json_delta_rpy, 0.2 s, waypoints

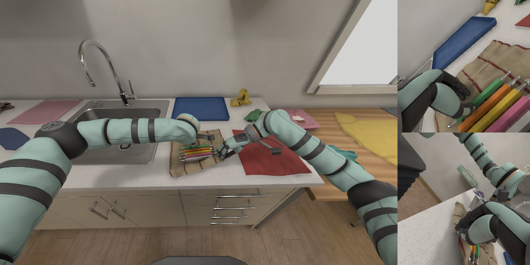R 449 -96 961, -5 31 -95, -15 94 31, 0, tips 12 40 101, 19 46 105, 4 46 105. L 542 24 933, 1 -9 -100, -99 -13 0, 15, tips 13 -25 104, 18 -53 105, 3 -53 105. Base. Head 0 35. Camera 154 -1 1363, 73 0 -68, 0 -100 0

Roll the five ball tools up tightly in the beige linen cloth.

{"right": {"position": {"x": 0.0, "y": 0.2, "z": 0.1}, "thumb": {"thumb_x": 4.4, "thumb_y": 22.3, "thumb_z": -13.2}, "index": {"index_x": -2.4, "index_y": -18.7, "index_z": -9.6}, "middle": {"middle_x": 0.0, "middle_y": -9.3, "middle_z": -4.8}}, "left": {"position": {"x": 1.7, "y": 0.4, "z": -0.4}, "thumb": {"thumb_x": 0.1, "thumb_y": 0.1, "thumb_z": 0.0}, "index": {"index_x": 0.0, "index_y": -0.5, "index_z": 0.7}, "middle": {"middle_x": 0.0, "middle_y": 0.1, "middle_z": 0.0}}, "base": {"forward": 0.1, "left": -0.1, "turn_left": 0.0}}
